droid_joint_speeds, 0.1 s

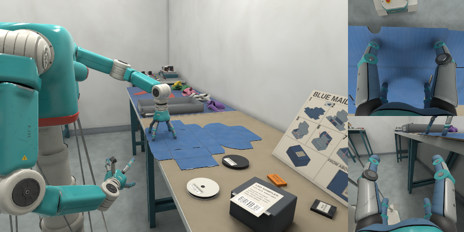R joints -10 27 -43 87 132 -34 7, 253 -68 728, 36 92 -17, 61 -37 -70, 126, tips 0 -73 123, 72 0 123, 0 72 123, -72 0 123. L joints 67 21 -78 70 73 -75 12, 480 71 812, 0 0 -100, -63 78 0, 126, tips 0 72 123, 73 0 123, 0 -74 123, -75 0 123. Torso joints 494. Base. Camera 155 -936 1229, 34 89 -29, 93 -36 0

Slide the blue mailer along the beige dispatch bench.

[0.00, 0.00, 0.00, 0.00, 0.00, 0.00, 0.00, 0.00, 0.000, 0.000, 0.000, 0.000, 0.000, 0.000, 0.000, 0.000, 0.000, 0.000, 0.000, 0.000, -0.09, 0.09, -0.06, 0.56, -0.17, -0.08, 0.47, 0.06, 0.000, 0.000, 0.000, 0.000, 0.000, 0.000, 0.000, 0.000, 0.000, 0.000, 0.000, 0.000, 0.000, 0.000, 0.000, 0.00]
